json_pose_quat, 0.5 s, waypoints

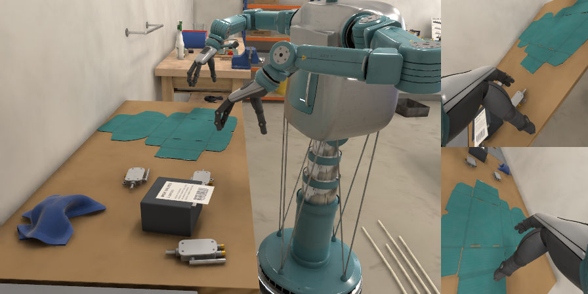R 428 -270 1003, 0 0 -100, 87 50 0, 96, tips 15 -12 123, 21 106 124, 4 106 125. L 429 270 1002, 0 0 -100, -86 50 0, 96, tips 15 13 123, 21 -106 124, 4 -106 125. Base. Camera 700 1126 1331, -22 -89 -40, -97 23 2
{"right": {"position": [0.428, -0.270, 1.003], "rotation": [0.000, -0.499, -0.866, 0.001], "gripper": 0.096, "thumb": [0.015, -0.012, 0.123], "index": [0.021, 0.106, 0.124], "middle": [0.004, 0.106, 0.125]}, "left": {"position": [0.429, 0.270, 1.002], "rotation": [0.000, -0.499, 0.867, 0.001], "gripper": 0.096, "thumb": [0.015, 0.013, 0.123], "index": [0.021, -0.106, 0.124], "middle": [0.004, -0.106, 0.125]}, "base": [0.000, 0.000, 0.000]}

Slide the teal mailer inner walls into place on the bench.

{"right": {"position": [0.419, -0.337, 0.974], "rotation": [0.022, -0.709, -0.705, 0.020]}, "left": {"position": [0.550, 0.139, 0.975], "rotation": [-0.014, -0.485, 0.874, 0.028], "index": [0.021, -0.106, 0.125], "middle": [0.004, -0.107, 0.125]}}
